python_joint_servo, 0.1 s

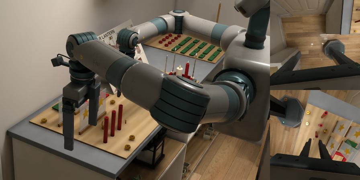R joints 84 36 -88 112 -95 90 159, 553 -149 180, -1 0 -100, 99 11 -1, 33. L joints -7 113 18 118 115 -88 32, 427 478 391, 0 0 -100, 0 -100 0, 128. Torso joints 782. Base. Camera -44 1377 1068, 30 -83 -47, -92 -38 8
right.servo_j([1.471, 0.634, -1.541, 1.946, -1.653, 1.578, 2.768])
right.gripper.move(0.033)
left.servo_j([-0.114, 1.971, 0.307, 2.053, 2.004, -1.539, 0.562])
left.gripper.move(0.128)
torso.move(0.782)
base.move(0.000, 0.000, 0.000)

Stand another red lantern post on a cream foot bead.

right.servo_j([1.476, 0.595, -1.553, 1.925, -1.664, 1.564, 2.803])
left.servo_j([-0.114, 1.970, 0.306, 2.056, 2.004, -1.537, 0.564])
torso.move(0.783)
